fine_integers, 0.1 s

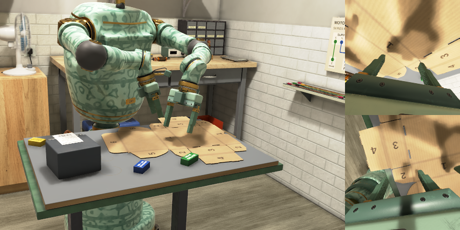R 357 -69 72, 25 19 -95, 83 -55 10, 80. L 524 -158 73, -1 -34 -94, 100 -2 0, 90. Base. Camera 1217 -1135 453, -57 78 -27, 80 60 4
35651,-6856,7169,-26811,-14556,-4837,8000,52395,-15793,7296,20577,20126,-3594,9000,0,0,0

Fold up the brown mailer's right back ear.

35579,-6790,4969,-26900,-14677,-5107,8000,52490,-16039,4004,20514,20094,-3560,9000,-8,12,2
